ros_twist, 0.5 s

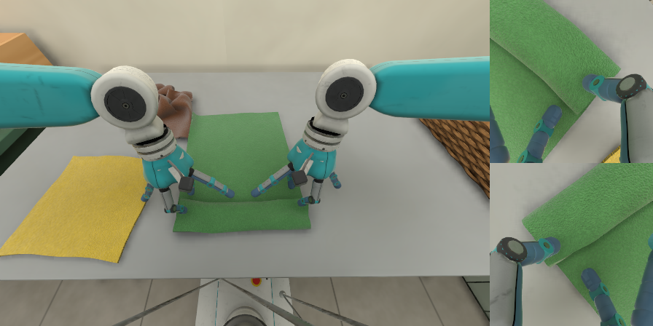R 314 -112 53, -27 11 -96, 95 21 -24, 32, tips 0 -23 123, 95 0 110, 0 23 123, -96 0 109. L 299 122 53, -26 -14 -96, -97 8 25, 32, tips 0 23 123, 96 0 108, 0 -22 123, -92 0 112. Base. Head 0 54. Camera 149 0 394, 58 0 -81, 0 -100 0

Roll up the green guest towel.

right_twist: {linear: {x: -0.016, y: 0.001, z: 0.008}, angular: {x: 0.06, y: -0.43, z: 0.14}}
right_gripper: {position: 0.034}
right_thumb: {thumb_x: 0.000, thumb_y: 0.000, thumb_z: 0.000}
right_index: {index_x: 0.000, index_y: 0.000, index_z: 0.000}
right_middle: {middle_x: 0.000, middle_y: 0.000, middle_z: 0.000}
right_ring: {ring_x: 0.000, ring_y: 0.000, ring_z: 0.000}
left_twist: {linear: {x: -0.018, y: -0.005, z: 0.009}, angular: {x: -0.01, y: -0.45, z: -0.13}}
left_gripper: {position: 0.033}
left_thumb: {thumb_x: 0.000, thumb_y: 0.000, thumb_z: 0.000}
left_index: {index_x: 0.000, index_y: 0.000, index_z: 0.000}
left_middle: {middle_x: 0.000, middle_y: 0.000, middle_z: 0.000}
left_ring: {ring_x: 0.000, ring_y: 0.000, ring_z: 0.000}
cmd_vel: {linear: {x: 0.000, y: 0.000}, angular: {z: 0.000}}
head: {pan: 0.00, tilt: 0.00}
